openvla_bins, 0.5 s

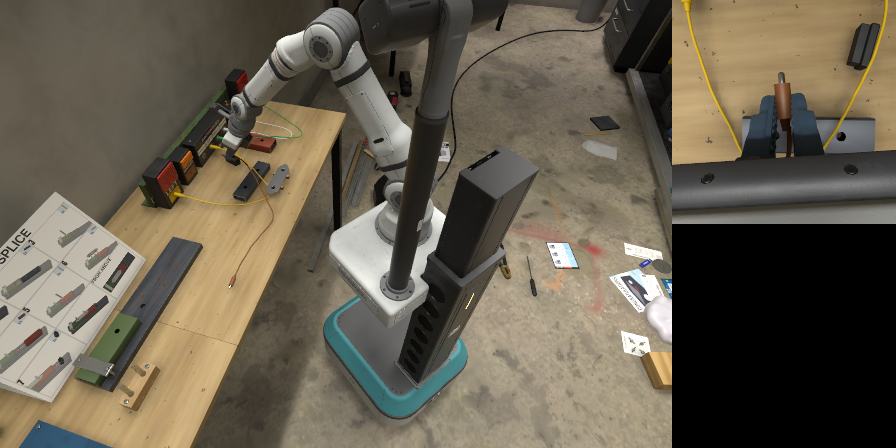R -344 -226 1278, -42 47 77, 28 -75 61, 11. Base. Camera 985, -2 -63 -77

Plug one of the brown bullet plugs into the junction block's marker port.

90 105 207 127 129 129 1 128 128 128
